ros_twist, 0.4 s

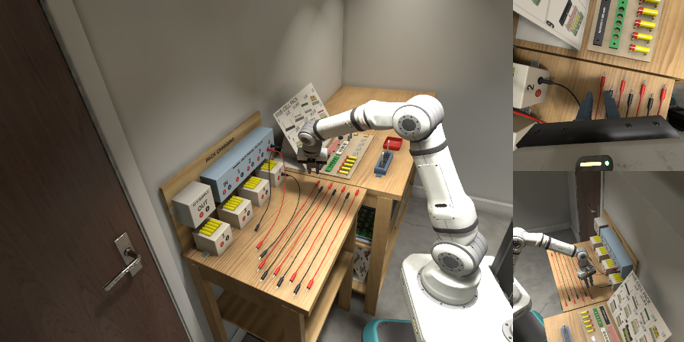R 461 -392 94, -3 -34 -94, -99 11 0, 21. Base. Camera 454 681 821, 18 -81 -55, -98 -14 -12

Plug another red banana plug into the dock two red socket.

twist: {linear: {x: -0.017, y: -0.029, z: -0.097}, angular: {x: -0.01, y: 0.00, z: -0.55}}
gripper: {position: 0.021}
cmd_vel: {linear: {x: 0.000, y: 0.000}, angular: {z: 0.000}}
